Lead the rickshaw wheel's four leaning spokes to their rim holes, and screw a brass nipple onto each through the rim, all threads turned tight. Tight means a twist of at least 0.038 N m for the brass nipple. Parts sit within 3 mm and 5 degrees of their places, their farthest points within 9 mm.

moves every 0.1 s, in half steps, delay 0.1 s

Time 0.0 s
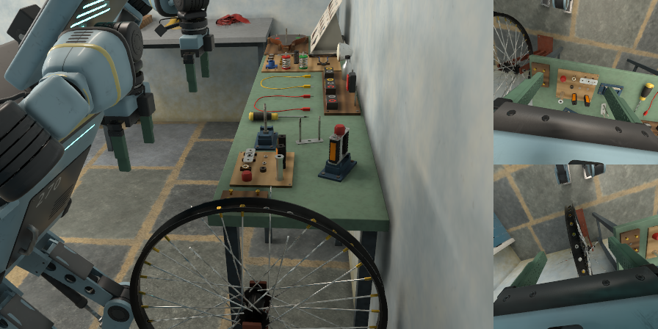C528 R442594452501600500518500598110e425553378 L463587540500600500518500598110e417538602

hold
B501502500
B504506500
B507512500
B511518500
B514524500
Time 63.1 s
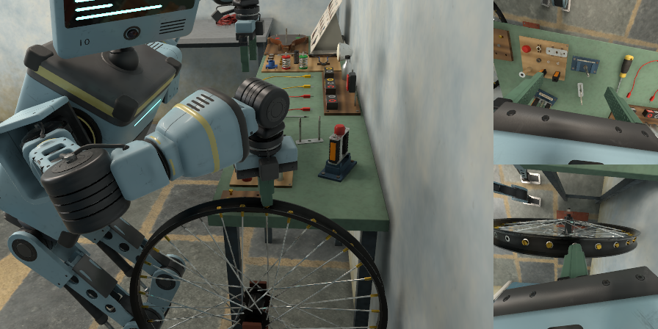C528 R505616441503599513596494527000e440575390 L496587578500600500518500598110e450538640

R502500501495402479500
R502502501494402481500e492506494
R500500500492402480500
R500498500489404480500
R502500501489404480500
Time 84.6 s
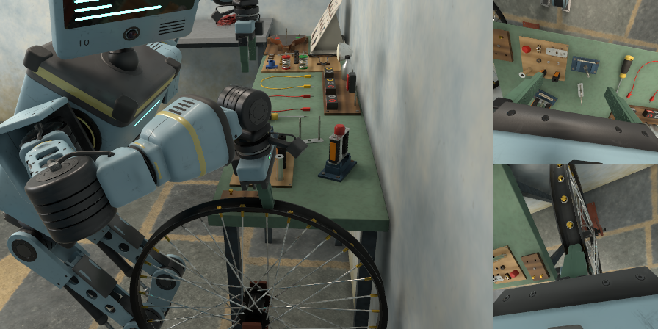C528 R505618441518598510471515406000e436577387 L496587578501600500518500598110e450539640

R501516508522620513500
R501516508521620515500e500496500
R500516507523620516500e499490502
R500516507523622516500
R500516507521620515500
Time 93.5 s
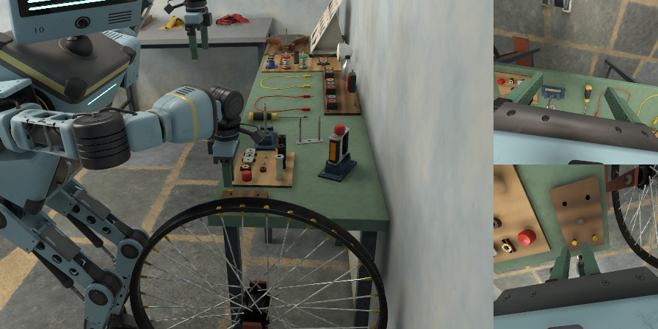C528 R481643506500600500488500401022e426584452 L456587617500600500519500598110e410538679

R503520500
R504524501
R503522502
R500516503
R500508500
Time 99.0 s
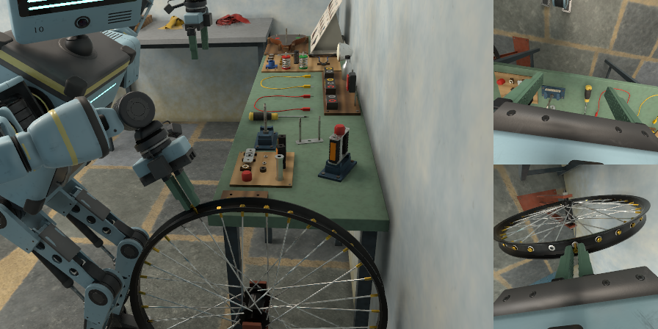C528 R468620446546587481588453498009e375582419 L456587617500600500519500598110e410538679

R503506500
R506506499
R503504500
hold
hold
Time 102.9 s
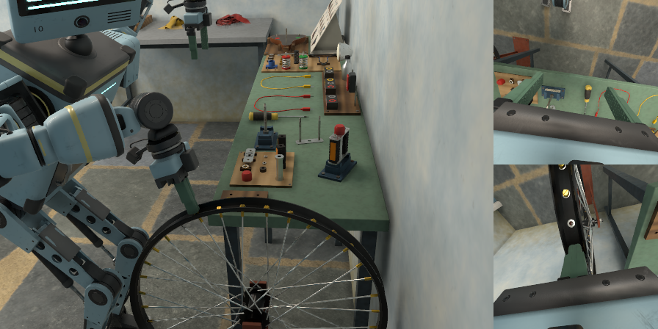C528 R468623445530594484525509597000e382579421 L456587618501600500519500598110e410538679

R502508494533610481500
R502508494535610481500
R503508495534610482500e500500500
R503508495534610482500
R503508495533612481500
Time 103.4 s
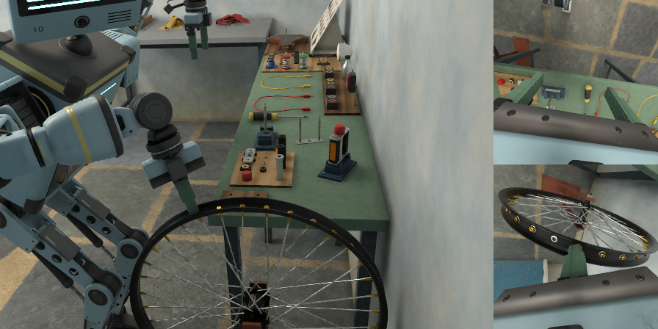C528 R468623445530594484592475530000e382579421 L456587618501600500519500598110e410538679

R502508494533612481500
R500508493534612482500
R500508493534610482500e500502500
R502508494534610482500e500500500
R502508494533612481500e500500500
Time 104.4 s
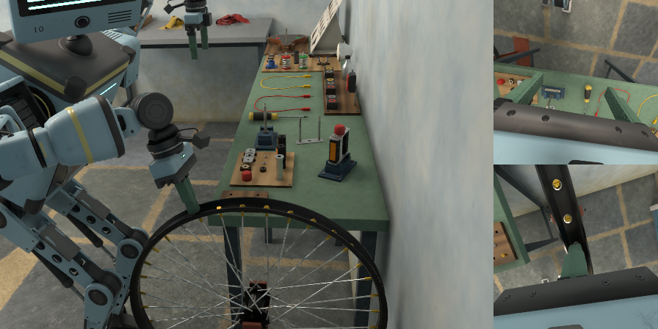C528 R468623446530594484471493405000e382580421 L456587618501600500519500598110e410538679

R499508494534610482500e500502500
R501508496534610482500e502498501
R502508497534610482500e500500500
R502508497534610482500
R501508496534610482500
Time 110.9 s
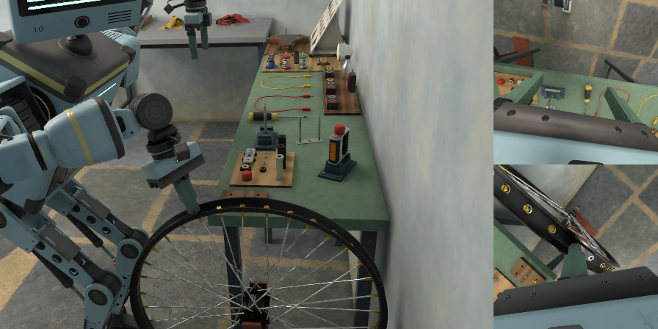C528 R468623445531594484426513434000e382582420 L456587618501600500519500598110e410538679

R502508497533610481500e500500500
R503508495533610481500
R502506494534610482500
R500506493534612482500
R500508493526590487500
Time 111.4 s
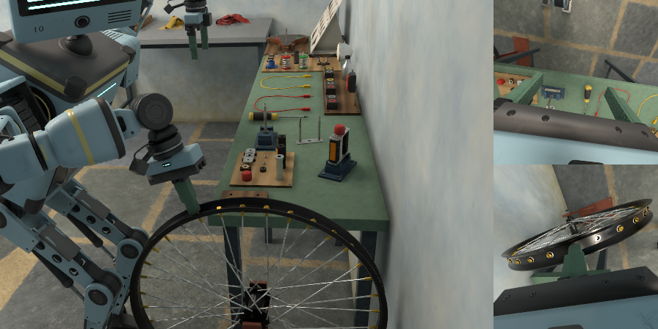C528 R468623446531594484412535532000e382582420 L456587618500600500519500598110e410538679

R501508496515548493500
hold
hold
R499500497
R497492498498494503500
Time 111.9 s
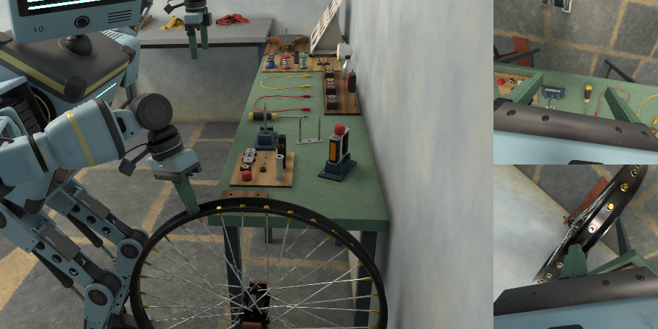C528 R468623445531594484435533569000e382583420 L456587618501600500519500598110e410538679

R497492500484456509500e499486502
R499494502474416513500
R499498502469398517500
R500502500467394519500
R500500500467392519500
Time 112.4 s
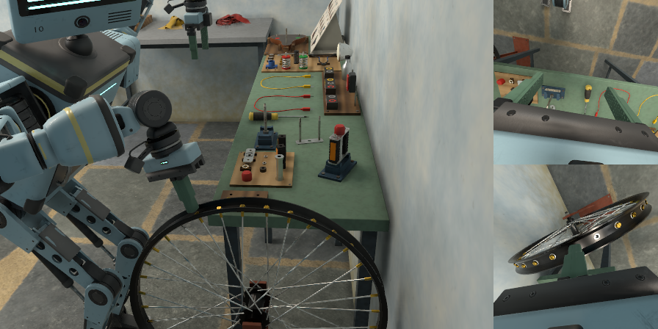C528 R468622445530594484408533522000e382581420 L456587617501600500519500598110e410538679

R500500500466392518500e497492500
R500500500466392518500
R500498500467392519500
R500500500467392519500
R500500500466392518500
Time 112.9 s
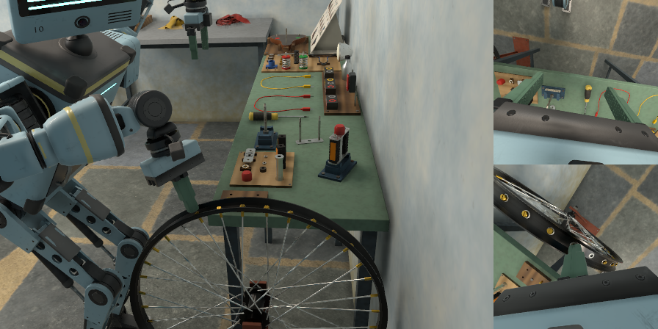C528 R468622445530594484433509426000e382581420 L456587617500600500519500598110e410538679

R500500500466392518500e497492500
R500500500467394519500
R500500500467392519500
R500500500466392518500
R501500498466392518500e502498501
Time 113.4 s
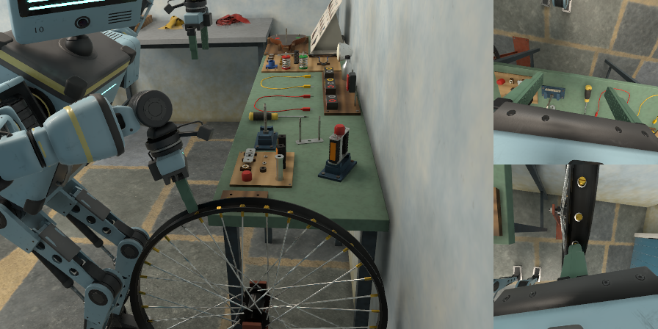C528 R468622445530594484527475407000e382580421 L456587617500600500519500598110e410538679

R500500500467392519500
R500500500467394519500
R500500500466394518500e497492500
R500500500467392519500
R500500500467392519500
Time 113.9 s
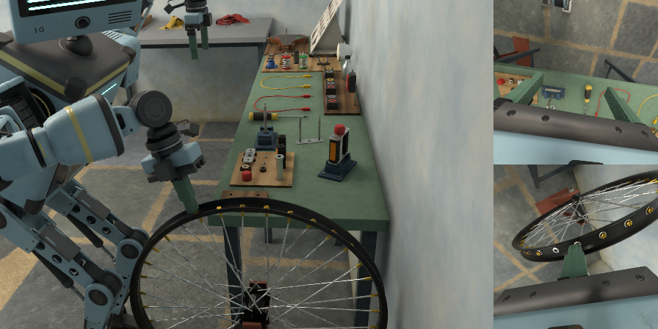C528 R468622445530594483590466474000e382580421 L456587617500600500519500598110e410538679

R500502500467392519500
R500500500466392518500e502498501
R500500500466392518500
R500500500467394519500
R500500500467394519500e502496501
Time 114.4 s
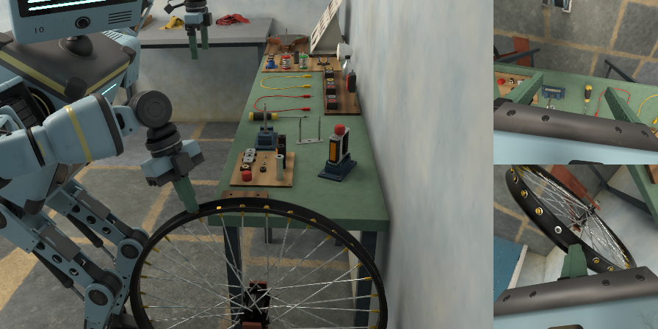C528 R468622445531594484562493578000e382579421 L456587617501600500519500598110e410538679

R500500500466392518500
R500500500466392518500
R501508498476424513500e503496502
R505514496
R504512498508526496500
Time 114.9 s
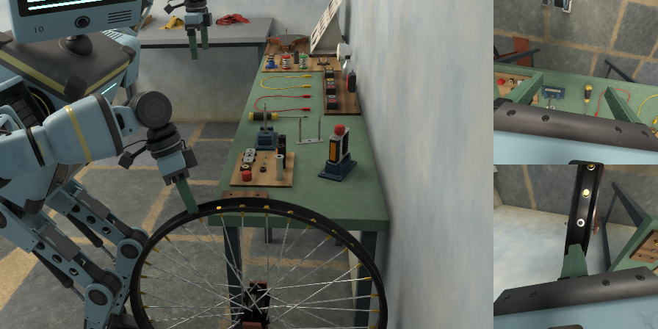C528 R468623445530594484476524594000e382579421 L456587617500600500519500598110e410538679

R504510498522576489500
R502508497530602485500
R502508497534608482500e500500500
R502508497535610481500
R502508494534612482500
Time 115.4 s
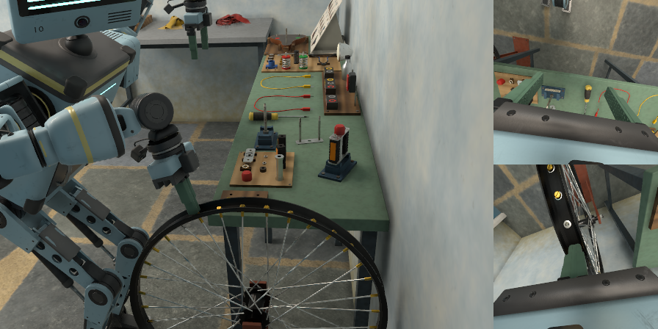C528 R468623445530594483528508596000e382579421 L456587618501600500519500598110e410538679

R502510494534610482500
R502510497534610482500
R502508497534610482500e502498501
R503508495534610482500
R503508495533610481500
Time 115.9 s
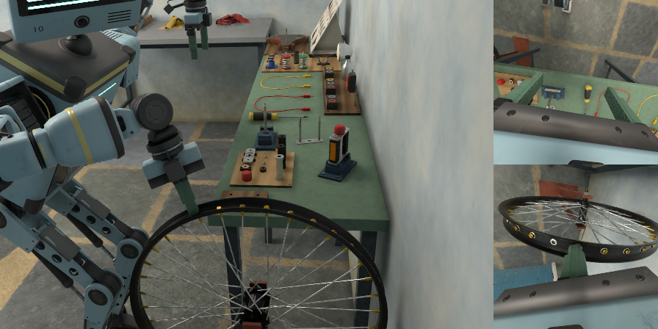C528 R468623445530594484595472515000e382580421 L456587618500600500519500598110e410538679

R502508494533612481500
R503508492534612482500
R502508494534610482500e502498501
R502508497534612482500
R502508497534612482500
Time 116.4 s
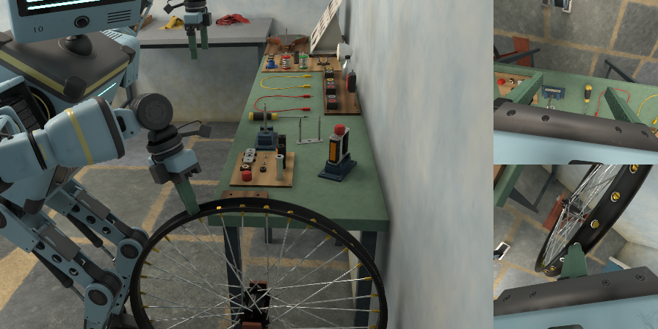C528 R468623445530594484554469422000e382581421 L456587617501600500519500598110e410538679

R503508495533610481500
R503508495533610481500
R503508495533610481500e500500500
R502508494534612482500e500500500
R502508494534610482500e500502500
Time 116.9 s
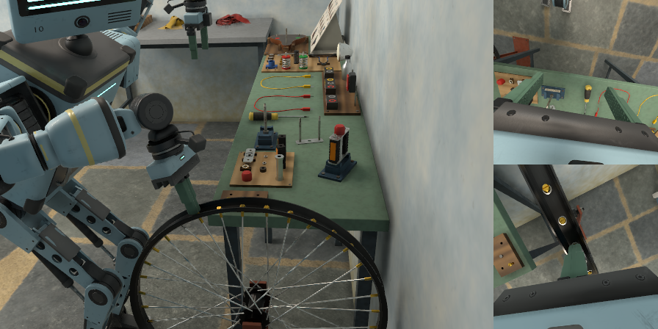C528 R468623445531594484457498410000e382581420 L456587618501600500519500598110e410538679

R502508497534610482500e498502499
R502508497534610482500
R502508497534610482500
R503508495533610481500
R503506495533610481500
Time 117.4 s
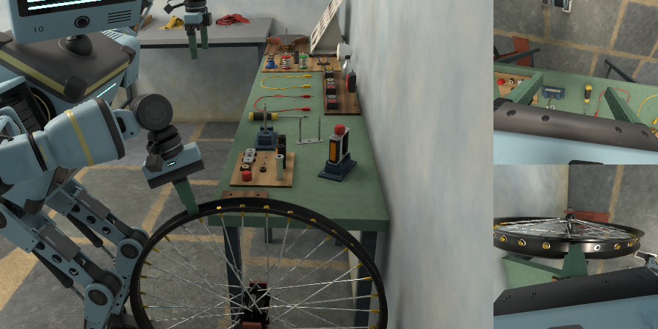C528 R468623445531594484405529491000e382582420 L456587618501600500519500598110e410538679

R502506494534610482500e500502500
R502508494528590488500
R502508494515548493500
hold
R502508497500504500500
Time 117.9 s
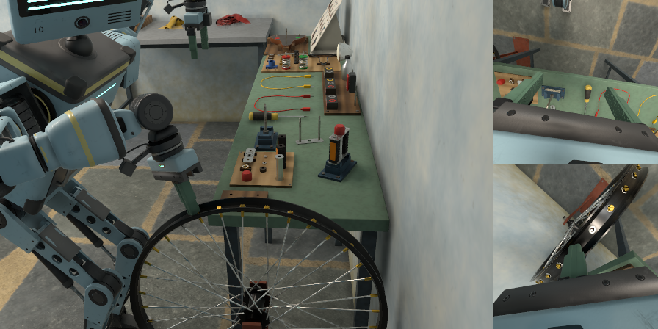C528 R468623445530594484434533568000e382583420 L456587618501600500519500598110e410538679

hold
hold
R500498497
R498492499496492502500
R498492499485456507500
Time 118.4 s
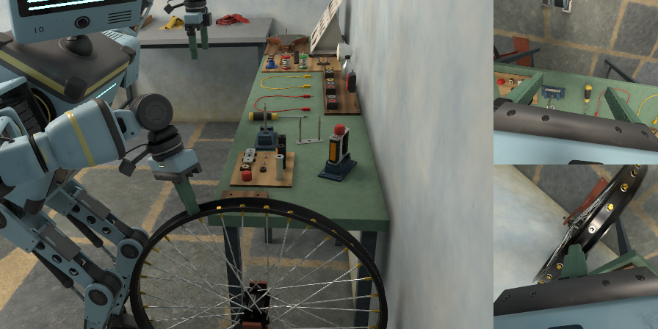C528 R468623445530594484435533569000e382583420 L456587618500600500519500598110e410538679

R499496502475416514500
R499498502467396519500e502494501
R500500500466392518500
R500500500467392519500
R500502500467392519500e497494500
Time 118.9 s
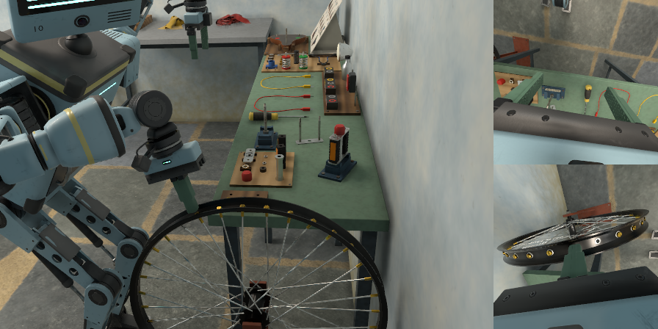C528 R468622445531594483405531500000e382582420 L456587617501600500519500598110e410538679

R502498501466392518500
R500498500466392518500
R500500500467394519500
R498502499467394519500e502498501
R500500500467392519500
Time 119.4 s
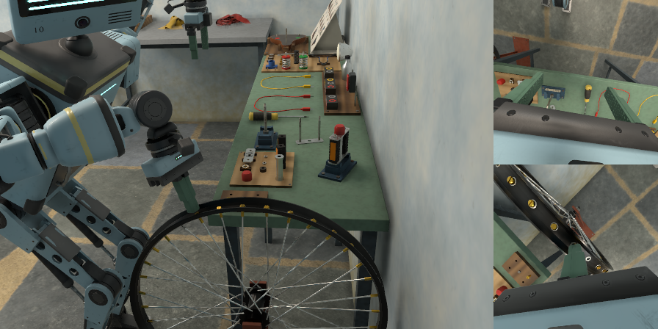C528 R468622445530594484449501414000e382582420 L456587617501600500519500598110e410538679

R500500500467392519500
R500500500466392518500e497492500
R500500500466392518500
R500498500467392519500
R500500500467392519500
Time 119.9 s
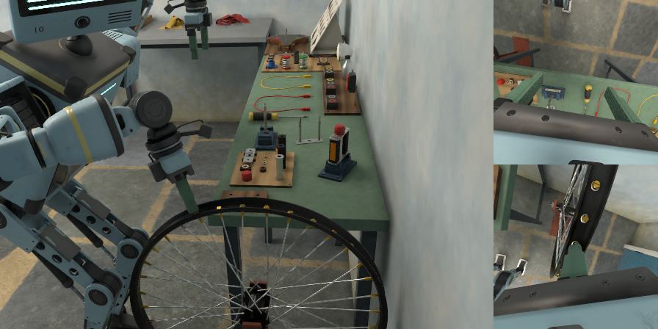C528 R468622445530594483546470416000e382580421 L456587617500600500519500598110e410538679

R500502500467392519500e502498501
R500502500467394519500
R500500500466394518500
R500498500466392518500e496494499
R500500500467392519500
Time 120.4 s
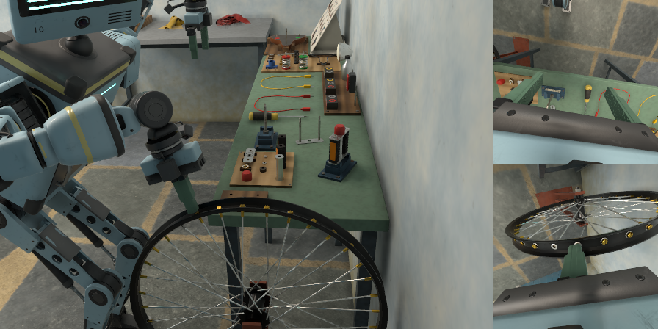C528 R468622445530594483595470505000e382580421 L456587617500600500519500598110e410538679

R500500500467392519500
R500502500467392519500
R500500500467394519500e497492500
R500500500466394518500
R500498500466392518500
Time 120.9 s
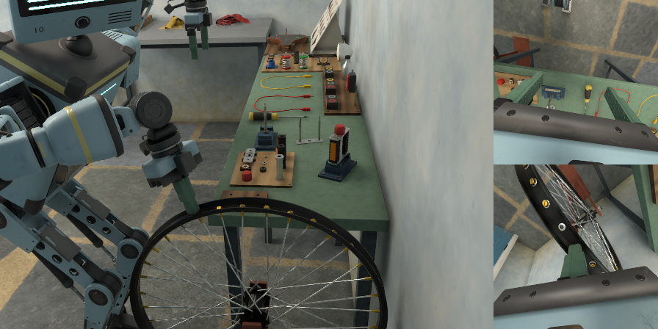C528 R468622445530594484546501589000e382579421 L456587617500600500519500598110e410538679

R500500500467394519500
R504508498476424513500
R507520497
R505518496508526496500e500498500
R502514497522574489500
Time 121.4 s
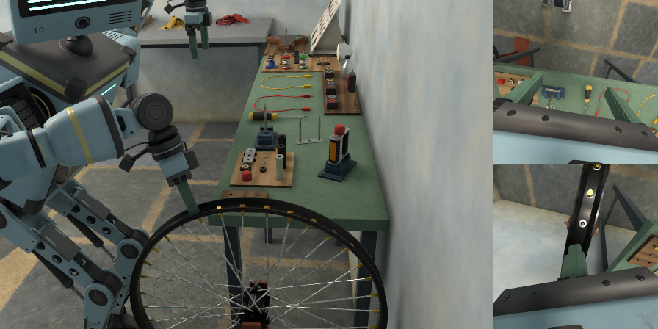C528 R468623445531594484474525593000e382580421 L456587617501600500519500598110e410538679

R503514495532602486500
R503514495534610482500
R503514495534612482500
R503514492534610482500e500502500
R505514493536610484500
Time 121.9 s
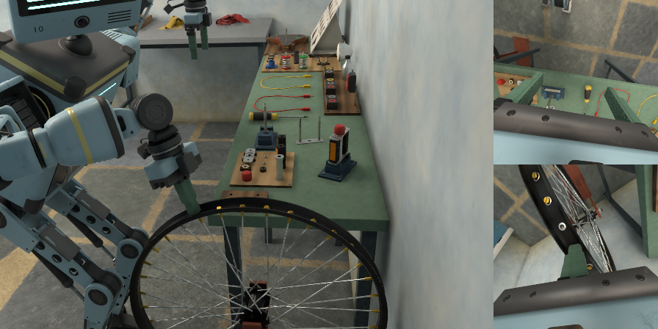C528 R468623445531594483555497583000e382580421 L456587618501600500519500598110e410538679

R505514496534612482500
R506514495534612482500
R506514495534610482500e500500500
R507512493534610482500
R506512492533612481500
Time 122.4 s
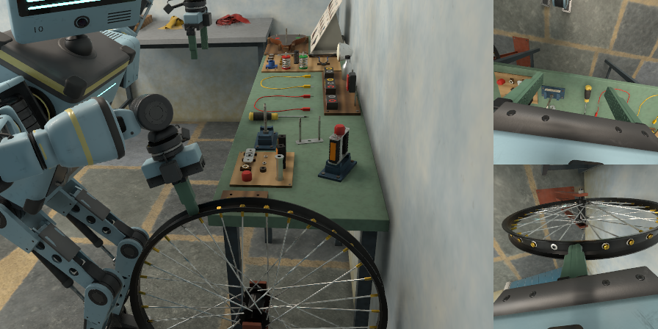C528 R468624445530594484595469494000e382581421 L456587618501600500519500598110e410538679

R506512492533612481500
R506514492534612482500
R506514495534612482500e498502499
R506514495533612481500
R509512494533612481500
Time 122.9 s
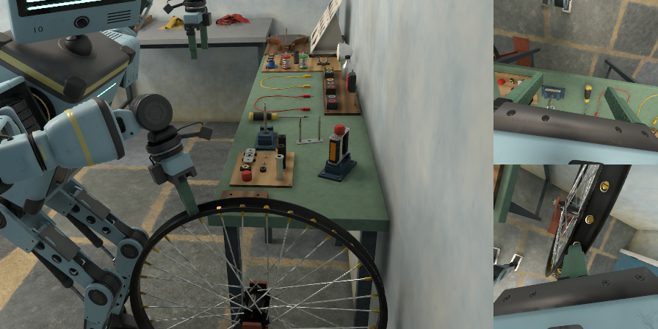C528 R468623445530594484537473411000e382581420 L456587618501600500519500598110e410538679

R509512494533612481500
R507512493534612480500
R507512490534612480500e500502500
R506512492534612482500e502496501
R507512493534610482500
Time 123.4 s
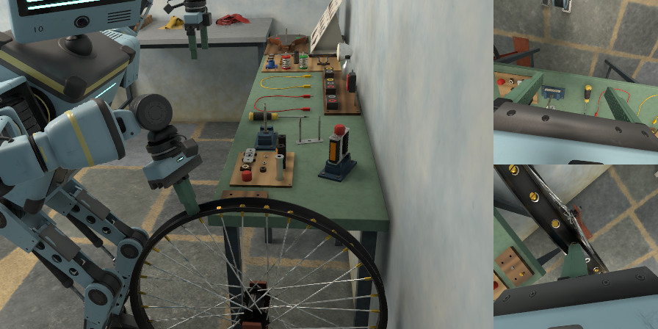C528 R468623445531594484441506420000e382582420 L456587618501600500519500598110e410538679

R508512496534612482500
R508512496533612481500
R506512495533612481500
R506512492534612482500e500502500
R504514491534612482500
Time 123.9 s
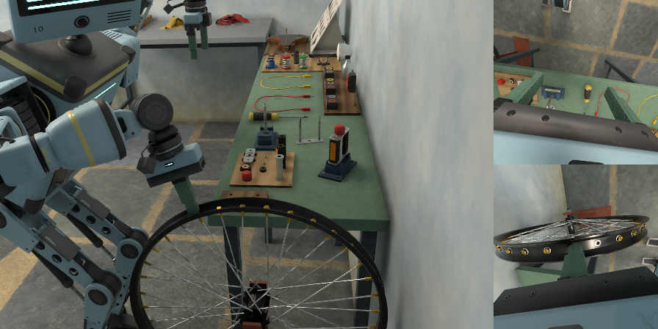C528 R468623446531594484406533511000e383583420 L456587618501600500519500598110e410538679

R504514491527592485500
R505514493515550493500
hold
hold
hold
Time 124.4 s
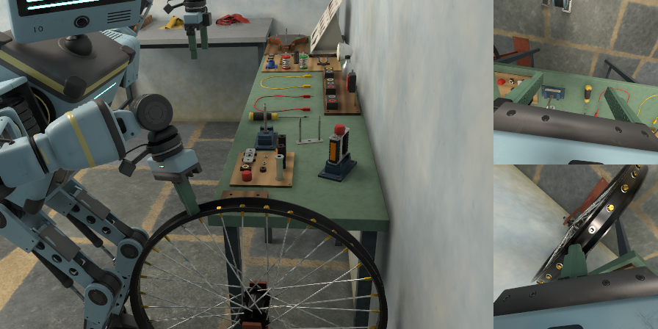C528 R468623445530594484435533568000e383584420 L456587618501600500519500598110e410538679

R502502497
R498492499497494500500
R498490499485456507500
R497494500473414515500e497490500
R499500502467392519500
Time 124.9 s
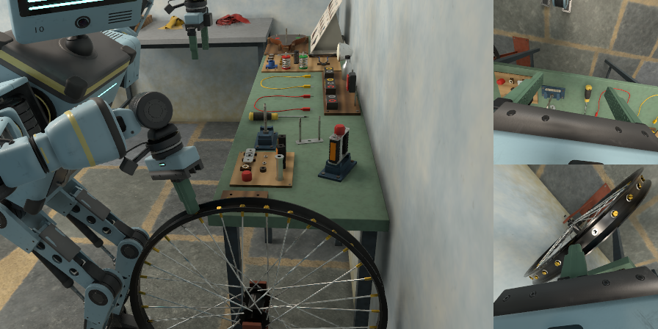C528 R468622445530594484420534549000e383583420 L456587617500600500519500598110e410538679

R502500501465388519500
R501502498465386519500
R500502500467394519500
R504510498480434511500e502498501
R507518497496484502500e500500500
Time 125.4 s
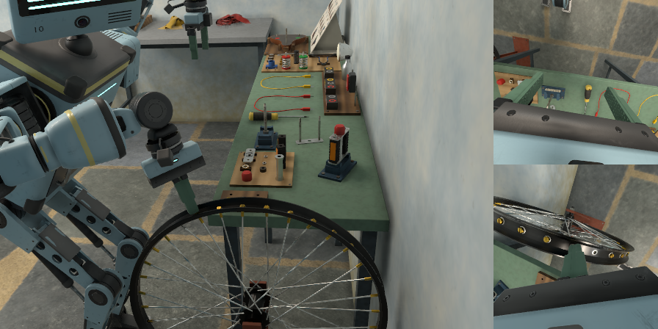C528 R468622445530594484412520456000e382583420 L456587617500600500519500598110e410538679

R505514496513544492500e500500500
R503514495527590485500
R503514495534610482500
R505514493536616484500
R503514492536616484500
